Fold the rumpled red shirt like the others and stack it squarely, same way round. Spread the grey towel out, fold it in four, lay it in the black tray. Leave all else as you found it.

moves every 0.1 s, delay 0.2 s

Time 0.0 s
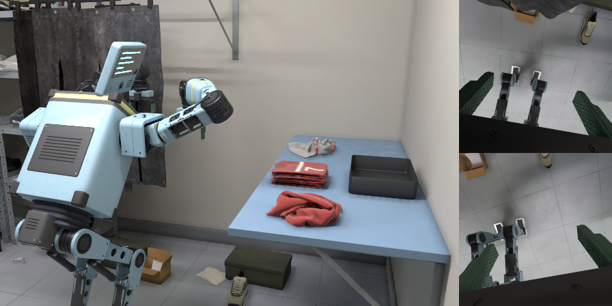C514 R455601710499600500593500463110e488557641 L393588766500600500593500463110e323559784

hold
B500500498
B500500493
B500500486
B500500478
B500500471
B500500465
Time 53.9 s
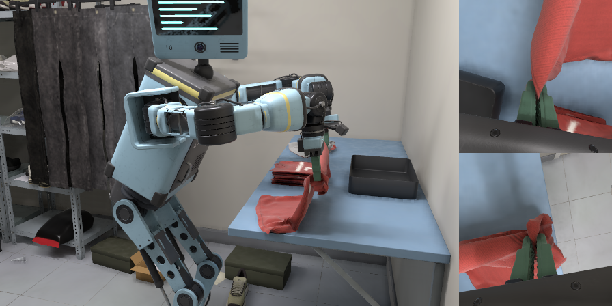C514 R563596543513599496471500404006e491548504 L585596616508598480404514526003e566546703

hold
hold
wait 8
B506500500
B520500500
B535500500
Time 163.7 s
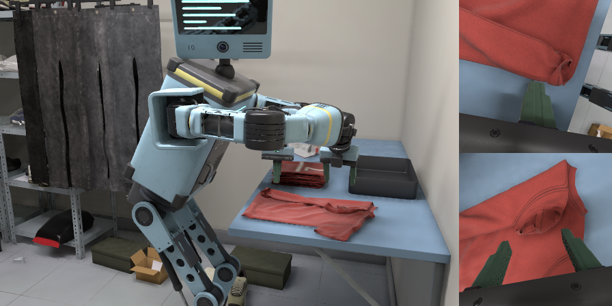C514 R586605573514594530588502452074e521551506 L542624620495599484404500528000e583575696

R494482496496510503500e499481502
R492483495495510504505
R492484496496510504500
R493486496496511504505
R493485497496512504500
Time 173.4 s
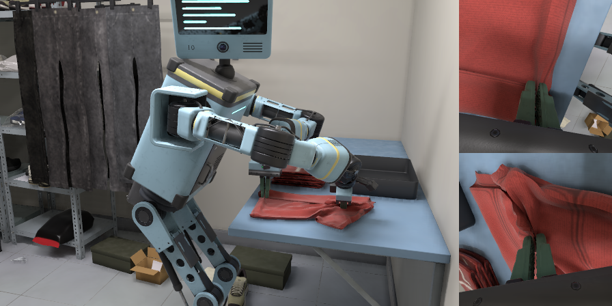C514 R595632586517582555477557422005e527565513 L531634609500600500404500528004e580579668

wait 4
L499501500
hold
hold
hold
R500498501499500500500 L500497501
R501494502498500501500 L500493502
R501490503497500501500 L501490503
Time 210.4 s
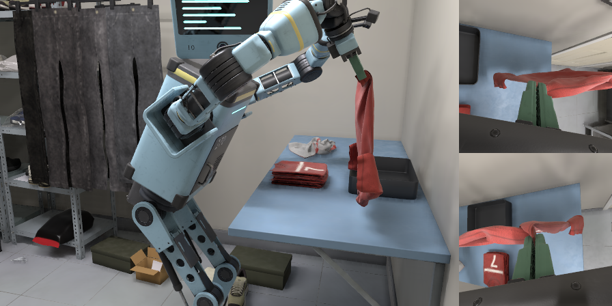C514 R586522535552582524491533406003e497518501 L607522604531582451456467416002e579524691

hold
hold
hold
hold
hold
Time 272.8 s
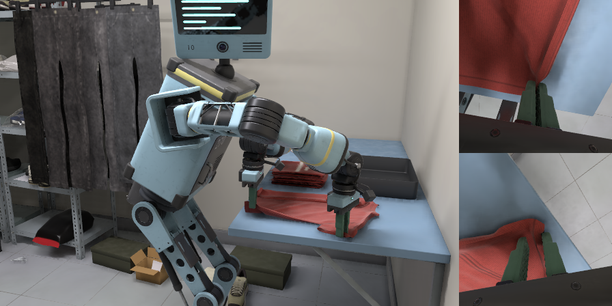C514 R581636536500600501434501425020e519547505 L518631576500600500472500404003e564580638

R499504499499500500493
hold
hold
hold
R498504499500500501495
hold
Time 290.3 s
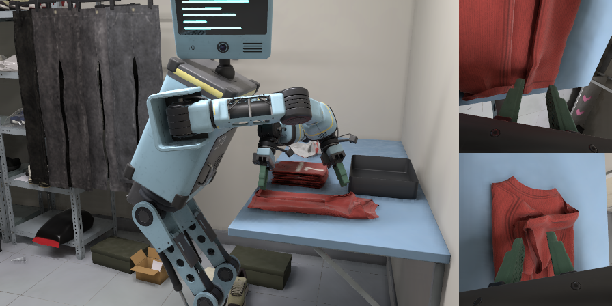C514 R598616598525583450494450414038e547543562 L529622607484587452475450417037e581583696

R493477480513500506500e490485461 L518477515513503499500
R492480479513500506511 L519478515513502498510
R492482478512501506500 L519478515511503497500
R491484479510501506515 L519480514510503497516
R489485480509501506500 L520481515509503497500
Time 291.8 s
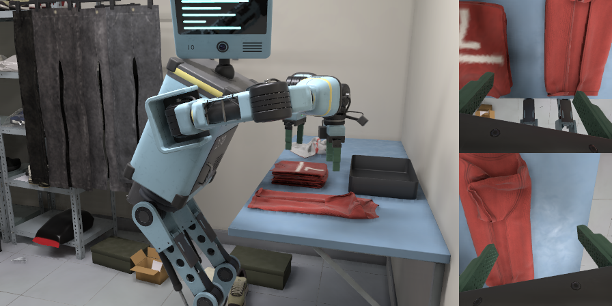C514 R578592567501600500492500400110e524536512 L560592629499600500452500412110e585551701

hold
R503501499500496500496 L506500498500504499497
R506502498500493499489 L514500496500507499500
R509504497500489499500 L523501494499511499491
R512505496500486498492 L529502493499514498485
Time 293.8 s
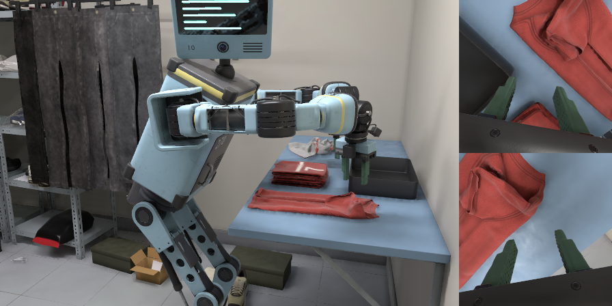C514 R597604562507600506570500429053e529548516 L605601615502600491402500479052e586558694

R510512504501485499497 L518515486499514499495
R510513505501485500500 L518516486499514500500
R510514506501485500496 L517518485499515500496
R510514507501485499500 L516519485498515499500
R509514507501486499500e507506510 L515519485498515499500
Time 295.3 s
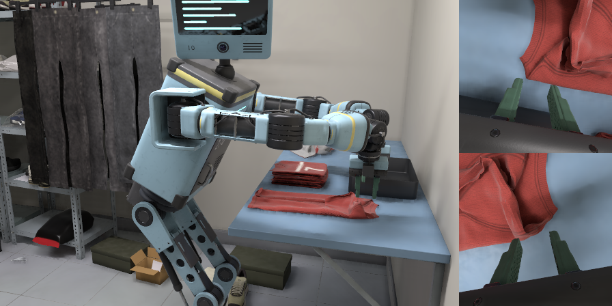C514 R606617567504599513596499472039e536556524 L622618602496599486404500529036e584566675

R503508500501500503503 L502509498501501503500
R504510500501500504500 L502510498502501504497
R503511501501499505500 L502511498502500504500
R502511501501499504500 L502511499501500503500
R502511501501500503500 L501511499501501503500
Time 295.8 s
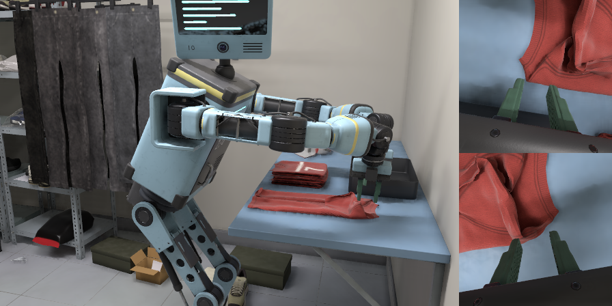C514 R608621567497599515596507472039e539560529 L623623601490599489405493529033e583567669

R501511500501500502500 L500511499
R501511500501500502500 L500511499501500502500
R501511499 L501512501
R500511500500500501500 L500512500
R500510500 L500511500500500501500
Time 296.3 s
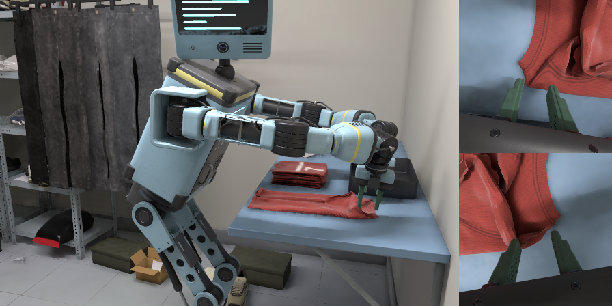C514 R609627567493598517595512473042e540564533 L623629601485598490405489530033e581570664

R500508500 L500509500
R500506500 L500507500
R500504500
hold
hold
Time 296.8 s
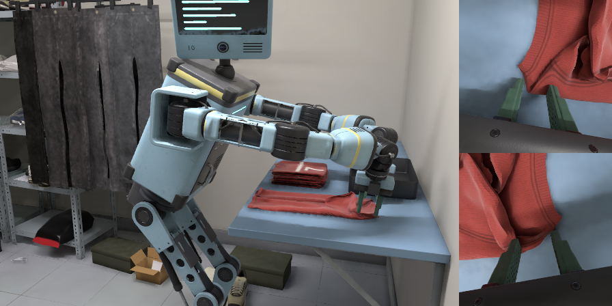C514 R609631567492598517595512473042e541566534 L623633601484598490405488530033e580572663

hold
R500501500 L500501500
R500502500 L500502500
R499502501 L499504499
R499502501 L499504499
R500503500 L499504500
R500504500 L500504500
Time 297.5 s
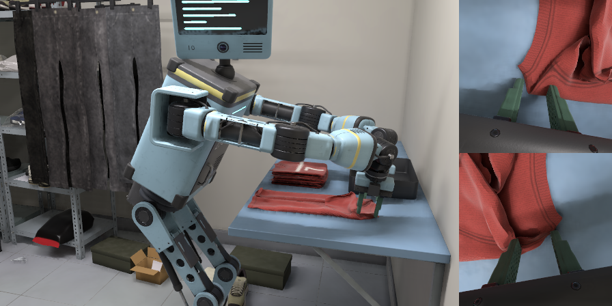C514 R609632567492598517595512473042e541566534 L623634601484598490405488530033e580573663

R500504501 L500504499
R500503501 L499504499
R500503501 L499504500
R500503500 L500504500
R500504500 L500505500
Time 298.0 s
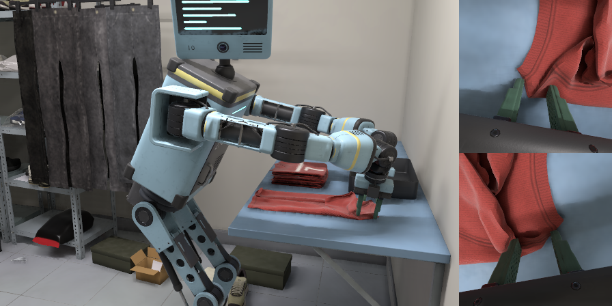C514 R609634567492598517595512473042e541568535 L623636600485598490405488530033e580574662

hold
R500503501500500500490 L499504500500500500493
R500502500500500500490
R500503500
L499504500
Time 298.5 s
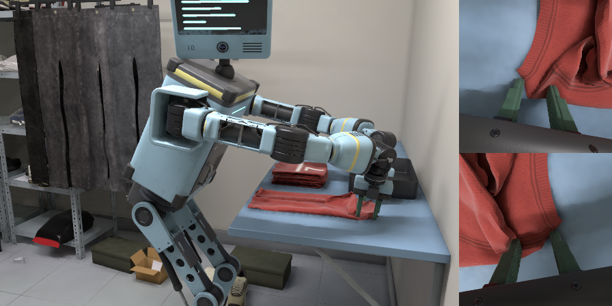C514 R608635568492598517595512473033e541568535 L623636600486598490405489530027e580574663

R500503500500500500492 L499504500501500501493
hold
hold
R501504500
R501504500500500500490 L499505500500500501492
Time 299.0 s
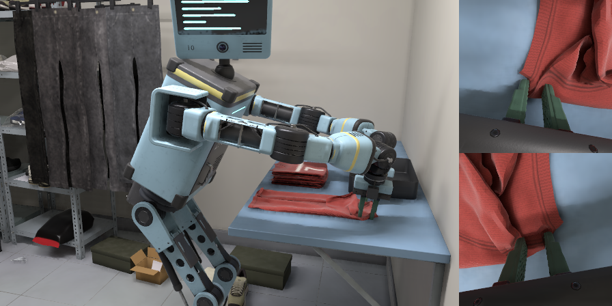C514 R608635568492598517595512473025e541568535 L623636600485598491405489530020e580574662

R501504499500500500490
R501504499 L501504500500500500500
hold
R501504499500500500492 L500505500500500500495
hold
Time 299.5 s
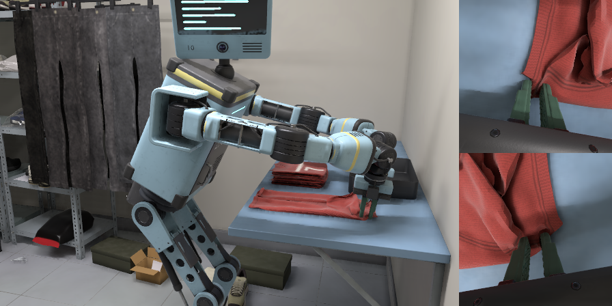C514 R608635568492598517595513473017e541568535 L623636600485598491405488530013e579574662

L501505501
hold
R501504499500500499495 L501504500
R501504499500500499495
L501505500
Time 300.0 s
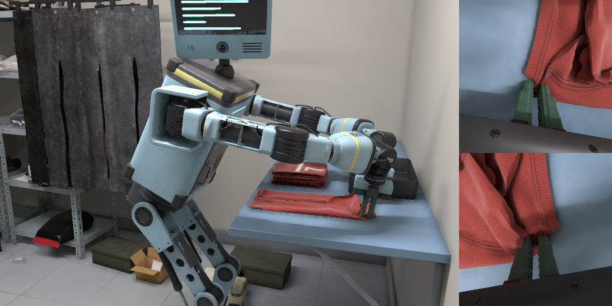C514 R608635568492598517595513473004e541568535 L622636600485598491405488530009e580574662

hold
hold
R500504499499500500490
hold
R501505499 L501504501
hold
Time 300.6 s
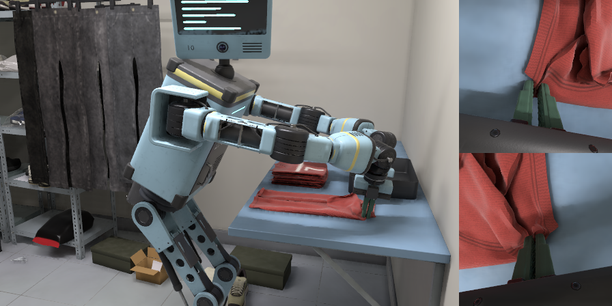C514 R608635568492598517595512473003e541568535 L622636600485598491405488530009e579574662

R500504499 L501505500
R500504499500500500500
hold
hold
hold
hold
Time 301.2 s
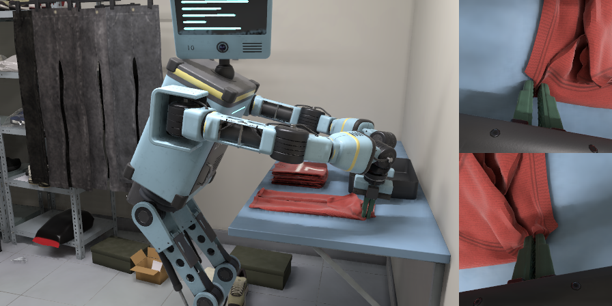C514 R608635568492598517595512473003e541568535 L622636600485598491405488530009e580574662

hold
R501505499
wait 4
R500504499
hold
hold
L501504501
hold
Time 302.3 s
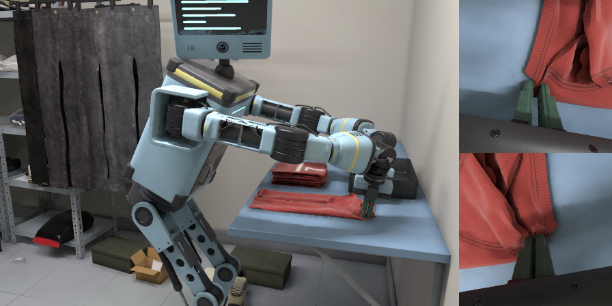C514 R608635568492598517595512473003e541568535 L622636600485598491405488530009e580574662

R501505499
L501505500
hold
R500504499
hold
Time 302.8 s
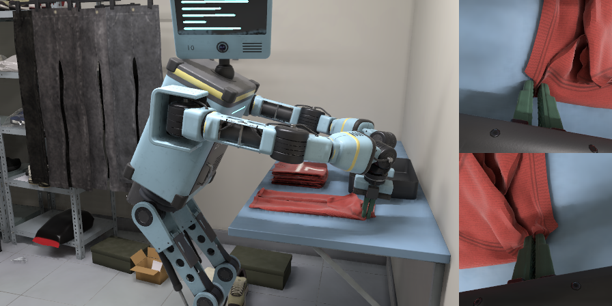C514 R608635568492598517595512473003e541568535 L622636600485598490405488530009e579574662

R501505499
hold
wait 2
R500504499
hold
hold
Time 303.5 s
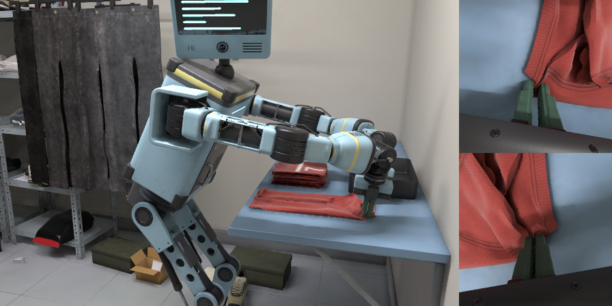C514 R608635568492598517595512473003e541568535 L623636600485598491405488530009e579574662

hold
hold
R501505499
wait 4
R500504499
hold
hold
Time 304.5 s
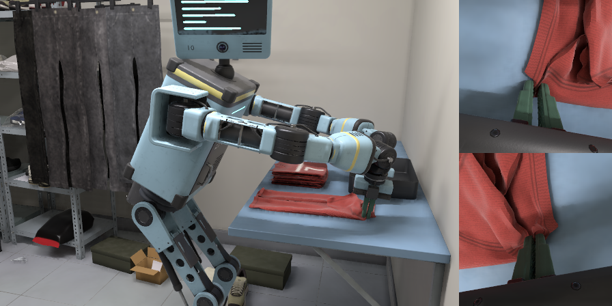C514 R608635568492598517595512473003e541568535 L623636600485598491405488530009e579574662

hold
R501505499
hold
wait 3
R500499499 L501498501
R500493498501500499500 L500492501499500499500
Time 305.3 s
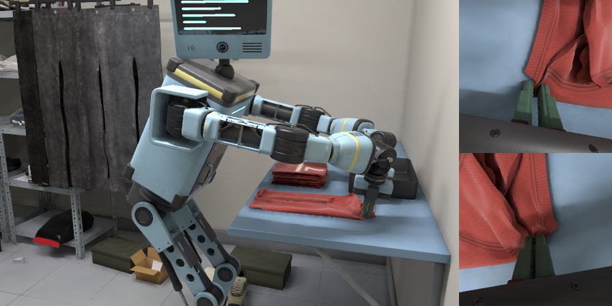C514 R608635568492598517595512473003e541568535 L623636600485598491405488530009e579574662

R499486498501500498500 L499483500498500499495
R497479500501500497500 L497475501497500499500
R496477501501500497500 L496473501497500499500
R495478501502500497500 L495475502497500498500
R494479502501500497500 L493476502498500498500
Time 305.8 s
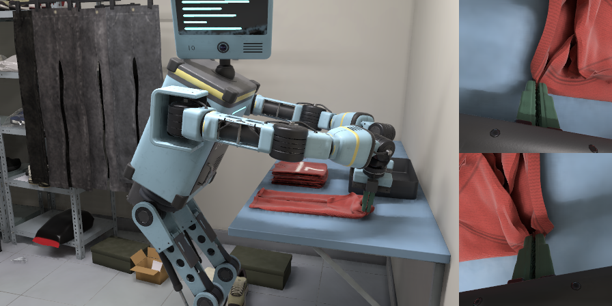C514 R607626568496598518596509473003e538564529 L621626601487598487405491530004e582571669

R493478502500501496500e493485486 L491476503498499497500
R490478503499501496500 L489476503498499496500
R488479503499501496500 L488477504499499495500
R487482504498501495500 L486479504499499495500e504488518
R487481504498501495500 L485479505499499495500e503489519
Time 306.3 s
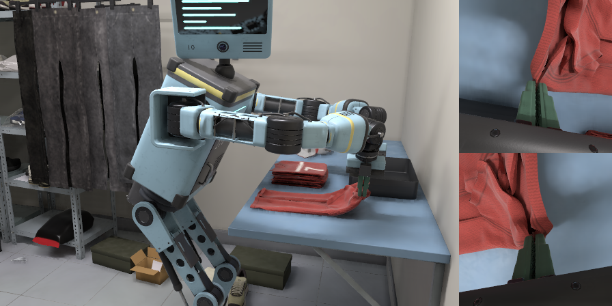C514 R602614569504598518596502472003e534557521 L616613602494598483404499529004e585567679

R486482505498501495500 L484480505499499495500e502491516
R486483505499501495500 L484482505499499495500
R484485505499501495500 L483483505498499495500
R483485505499501495500 L482484506498499495500
R482486505498501495500 L480484506499499495500
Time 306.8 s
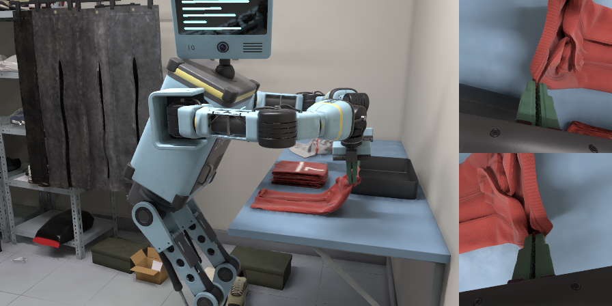C514 R594605571514598514595491470003e528552514 L607603605505598481404510527004e586562689

R481486505498500495500e490487491 L479485506499499495500
R480489506499500495500 L479488506498499495500
R481491506499501494500 L478491506498499495500
R480494507499501495500 L478493507499499495500
R480494506498501495500 L478493507499499494500
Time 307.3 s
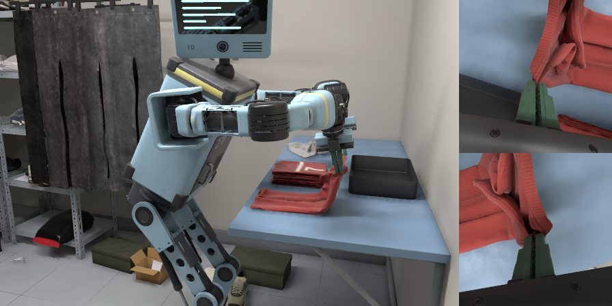C514 R584598574525596511593480469003e522547508 L596595608515596478405520525004e585559696

R480495506498501494500 L477495507498499494500
R479495507498501494500 L477496507498499494500
R478496507499501494500 L476496507499499494500
R479497506499501494500 L477497507499499494500
R483499505499501495500e497494499 L481498505499499496500
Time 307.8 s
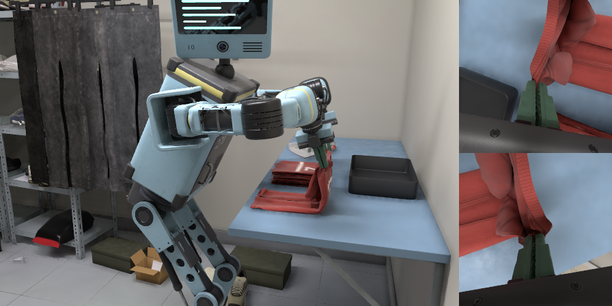C514 R572595578536593507589468468003e519545505 L583592612526593475408532522004e585558699

R487499504499501497500 L486499504499500497500e500495500
R493500502499500499500 L493500502
hold
hold
hold
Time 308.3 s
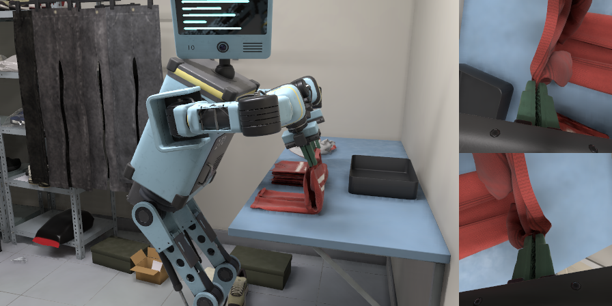C514 R566595579540591505587463467003e518543505 L577592614531591474410537521004e585556700

hold
hold
hold
hold
hold
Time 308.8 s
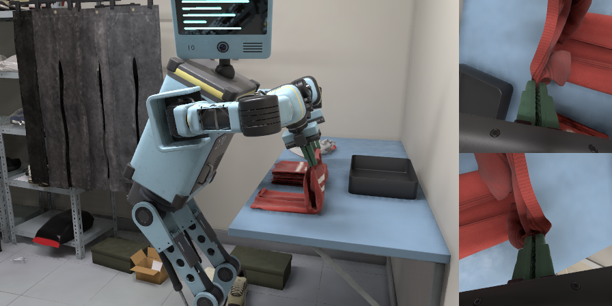C514 R566595579540591505587463467003e518543505 L577592614531591474409537521004e585556700

hold
hold
hold
hold
hold
hold
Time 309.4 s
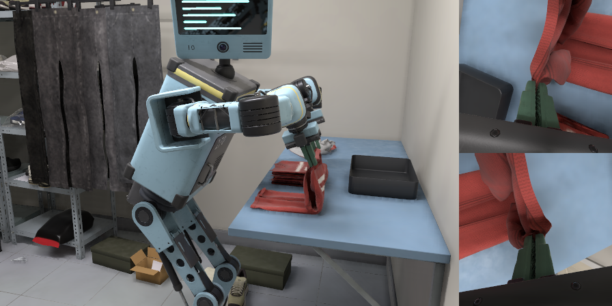C514 R567595579540591505587463467003e518543505 L577592614531591474409537521004e585556700

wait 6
R501500500
L501500500 B499500500
R502500500 L502500499 B498500500
R503500499 L503500499 B496500500
R504500499 L504500499 B495500500
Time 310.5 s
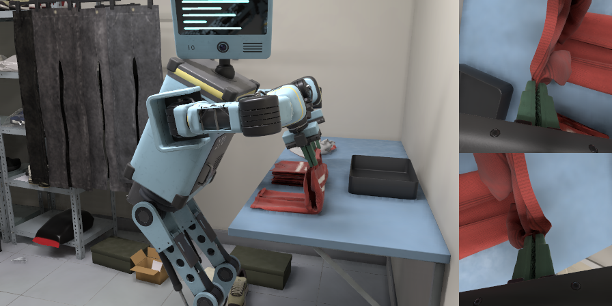C514 R567595579540591505587463467003e518543505 L577592614531591474409537521004e585556700

R505500498 L505499499 B495500500
R506500498 L506499498 B494500500
R507500498 L507500498 B493500500
R507500498 L507500498 B492500500
R508499497 L508500498 B491500500
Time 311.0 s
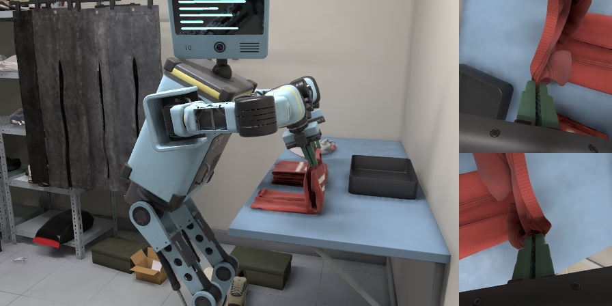C514 R567595579540591505587463467003e515543506 L577592614531591474409537521004e582556701

R509500497 L509500497 B491500500
R510500497 L510500497 B490500500
R512500496 L511500496 B489500500
R511500497 L511500496 B488500500
R512500497 L512500496 B487500499
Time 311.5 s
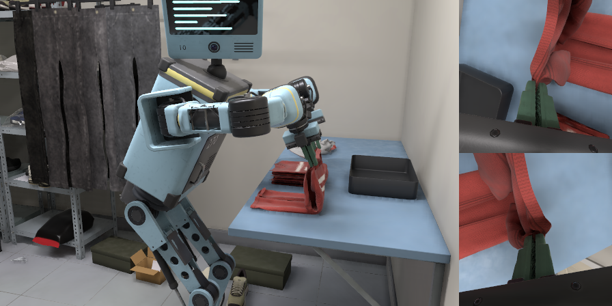C514 R567595579540592505587464467003e510544508 L577592614531591474409537521004e577557702

R513500496 L513500496 B487500499
R513500495 L513500496 B487500500
R514500495 L514500496 B486500500
R515500495 L515500496 B485500500
R514499496499500499500 L514499496 B484500500
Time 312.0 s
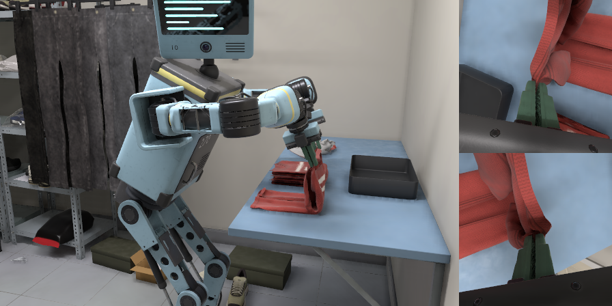C514 R567595579540591505587464467003e505545511 L578592614531591474409537521004e570557703

R514500496 L514499495 B484500500
R515500495 L515500495 B484500500
R517500494e504499504 L517500495 B484500500
R517500495e504499504 L517500495 B484500500
R516500495e505500505 L516499495 B483500500
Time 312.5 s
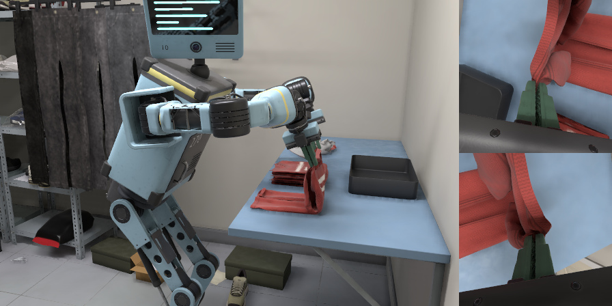C514 R567595579541591505587463467003e498546516 L578592613531591474409537521004e562557703

R516500495e505500505 L516500495 B483500500
R516500495 L516500495 B483500499
R517499495 L517499495 B483500499
R516500494 L517500495 B483500500
R516500494 L517500495 B483500500
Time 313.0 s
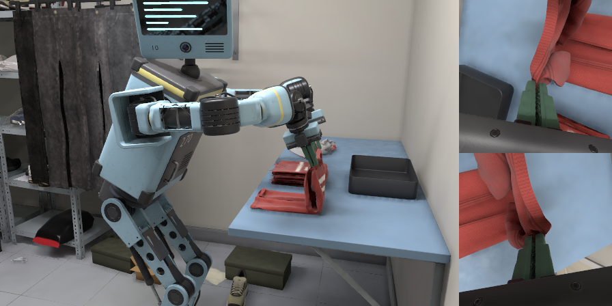C514 R567595579541591505587463467003e492546521 L578592613531591474409537521004e553557703

R516500495 L516500495e500496494 B483500500
R516500495 L516500495 B483500500
R516500495 L516499495 B483500500
R516500495 L516500495 B484500500
R515500495 L516500495 B484500500
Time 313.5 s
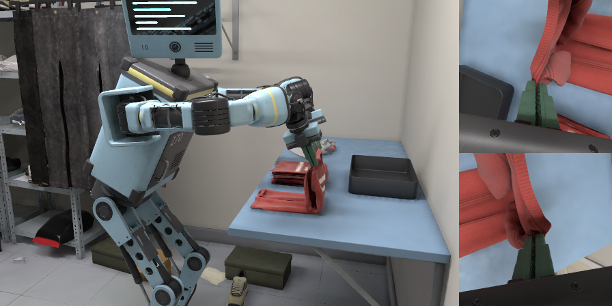C514 R567595579541591505587463467003e487547526 L578592613531591474410537521004e546556702

R515500495 L515500495 B485500500
R514500496 L514500496 B485500499
R514500496 L514500496 B485500499
R513500495 L513500496 B486500500
R513499496 L512499496 B487500500
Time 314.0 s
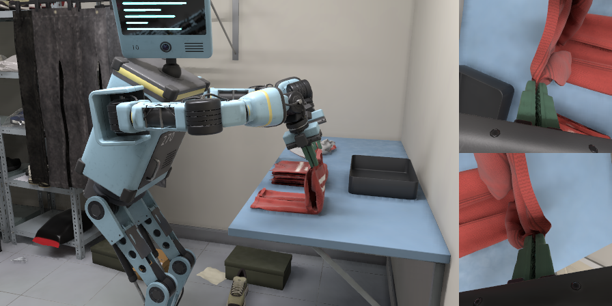C514 R567595579541591505587463467003e481548533 L578592613531591474410537522004e536556699

R513500496 L512500496 B487500500
R512501496 L512500496 B488500500
R510500496 L511500497 B489500500
R510500496 L510499497 B490500500
R510500497499500500500e505496508 L510500497 B490500500
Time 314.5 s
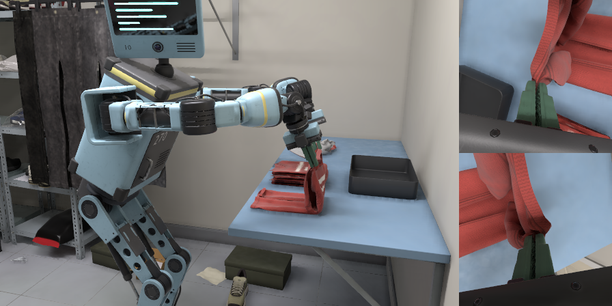C514 R567595579541591505587463467003e477549539 L578592613531591474410537521004e529556696

R509500498 L509500497 B491500500
R508499498 L507500497 B492500500
R507500498 L507500498 B493500500
R506500497 L507500498 B493500500
R505500498 L506500498 B494500500
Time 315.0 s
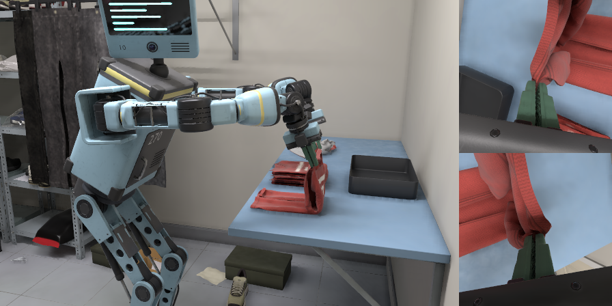C514 R568595579541591504587463467003e476548544 L578592613531591474410537521004e525555694

R504500499 L504500499 B495500500
R504500499 L503500499 B497500500
L503500499 B498500500
R502500499
B499500500
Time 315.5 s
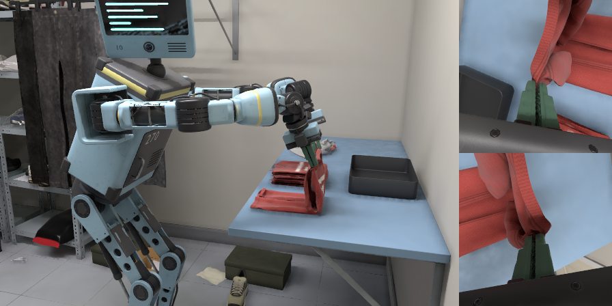C514 R567595579541591504587463467003e474549547 L578592613531591474410537521004e522555692

R500500500 L500500500
hold
hold
hold
R500500500
R498500501500500499500 L498500501500500499500
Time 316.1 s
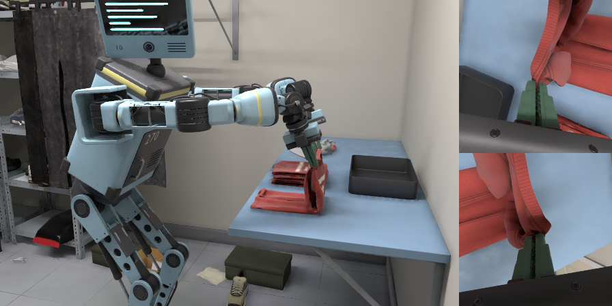C514 R567595579541591504587463467003e474549547 L578592613531591474410537521004e521555692

R495500502500500498500 L494500502499499498500
R490501503499501497500 L489501504498499497500
R485502505499501495500 L484502505498499496500
R482504506500501493500 L481504506497499495500
R481505506500501493500 L480505506497498494500
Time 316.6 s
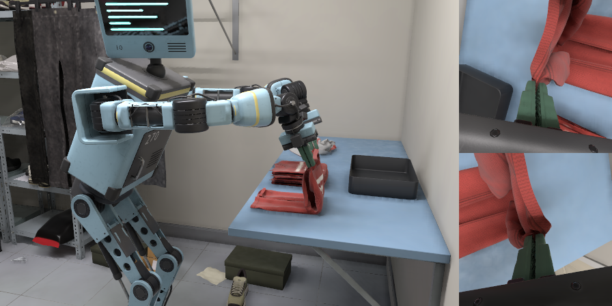C514 R563595580546589503584458467003e471549542 L573592614536589472411542519004e522557699

R482505506500501494500 L480506506497498494500
R483505506500501494500 L481506505497499494500
R484506506499501494500e490501488 L482507505497499494500
R484507505499501494500e490499489 L482507505497498495500
R484507505499501493500e491503490 L482507505497498495500
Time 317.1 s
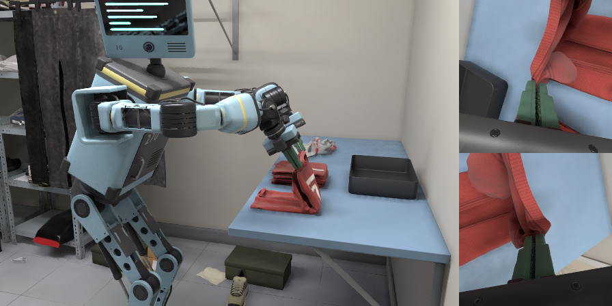C514 R554598583556583501578447465003e464550533 L563596617547582468416553514004e523562710

R484508505500501493500 L483509505497498494500
R485510505500501494500 L483512505497499494500
R486510504499502493500 L483511505497499494500
R486511504499502493500 L483513505497498494500e498508508
R486512503499501493500 L485514504497498493500
